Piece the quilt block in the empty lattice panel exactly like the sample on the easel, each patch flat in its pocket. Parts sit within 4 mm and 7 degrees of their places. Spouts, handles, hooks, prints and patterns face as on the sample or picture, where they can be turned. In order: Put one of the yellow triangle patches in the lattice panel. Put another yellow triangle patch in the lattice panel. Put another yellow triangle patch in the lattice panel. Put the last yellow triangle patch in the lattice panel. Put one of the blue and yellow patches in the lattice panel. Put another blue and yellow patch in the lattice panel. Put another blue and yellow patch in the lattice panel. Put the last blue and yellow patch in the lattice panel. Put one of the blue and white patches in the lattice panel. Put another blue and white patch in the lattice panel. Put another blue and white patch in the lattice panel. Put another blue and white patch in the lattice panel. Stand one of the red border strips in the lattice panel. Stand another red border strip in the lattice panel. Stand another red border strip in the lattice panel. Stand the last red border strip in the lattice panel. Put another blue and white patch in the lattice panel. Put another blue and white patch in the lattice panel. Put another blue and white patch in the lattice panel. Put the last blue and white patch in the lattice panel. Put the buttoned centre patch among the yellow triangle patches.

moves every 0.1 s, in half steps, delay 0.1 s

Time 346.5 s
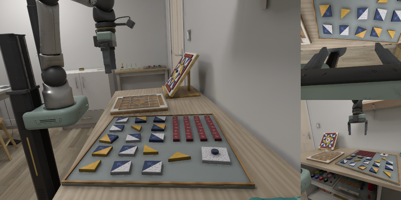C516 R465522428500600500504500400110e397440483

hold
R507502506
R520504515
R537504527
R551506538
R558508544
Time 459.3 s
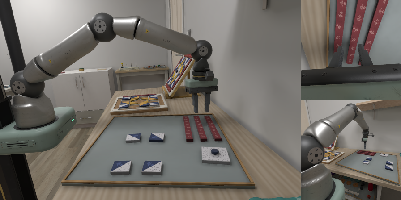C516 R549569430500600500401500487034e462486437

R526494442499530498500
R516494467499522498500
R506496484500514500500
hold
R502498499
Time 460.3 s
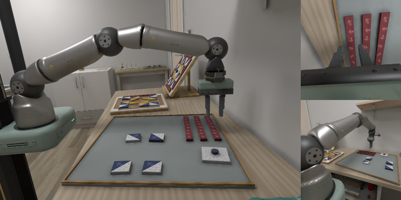C516 R555570416500600500401500511034e467497431

R500550500
R500530500
R500518500
R500506500
hold
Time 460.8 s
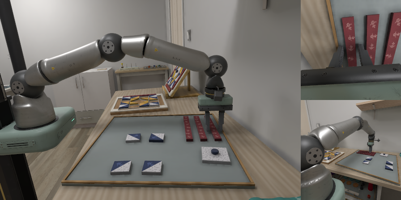C516 R555582416500600500401500511034e469502431

hold
R500500500500500500486
R500500500
hold
hold
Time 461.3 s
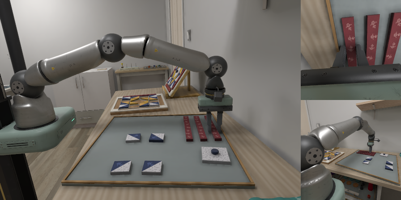C516 R555583416500600500401500511023e469502431

hold
hold
R500486504
R500472509
R501456513
R502448514
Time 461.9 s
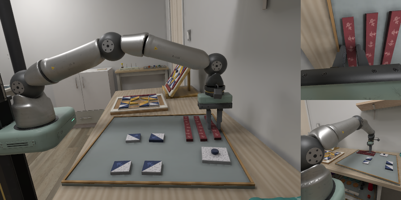C516 R555579417500600500401500511023e468500431

R504442518
R504440523
R503442525
R501440526500498500500
R502444523500496500500
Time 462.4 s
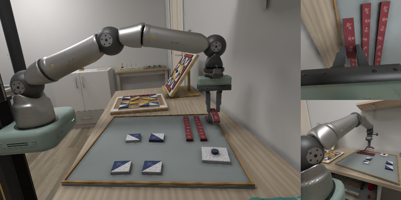C516 R556564422500600500401500511023e467496434

R501448522500494500500
R490458522500484500500
R478464523500474500500
R473470523500470500500
R474476521500470500500
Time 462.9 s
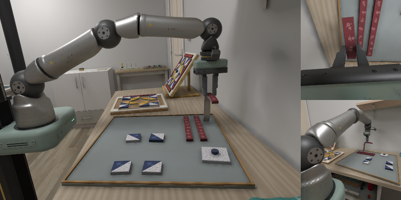C516 R554551429500600500400500498023e464488437

R469480519501468502500
R466486518501466502500e468454497
R463492519500464500500e465452496
R460494518500464500500e464452499
R456494520500462500500
